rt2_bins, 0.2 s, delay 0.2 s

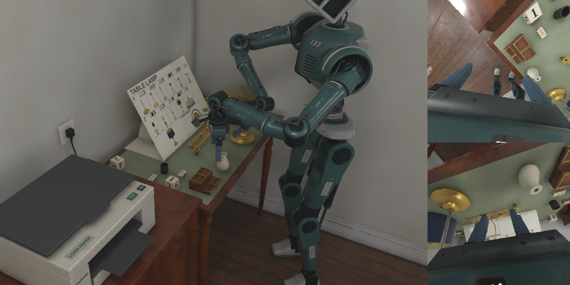R 364 -66 870, 43 -33 -84, 60 80 0, 48. L 509 214 967, 0 0 -100, 0 -100 0, 110. Base. Camera 737 1595 1885, -13 -83 -54, -99 13 4

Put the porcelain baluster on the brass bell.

0 142 144 120 131 136 164 145 128 128 128 128 128 128 0 128 128 128
